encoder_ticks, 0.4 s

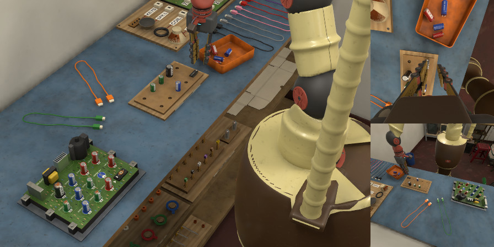R joints 39 31 30 82 -1 37 48, 509 -395 854, 0 -1 -100, -100 -5 0, 28. Torso joints 245. Camera -86 982 1961, 31 -66 -69, -90 -44 1
2497,2403,2388,2978,2042,2466,2593,28,245

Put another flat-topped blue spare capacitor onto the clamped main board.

2401,2365,2413,3028,2044,2430,2788,28,245
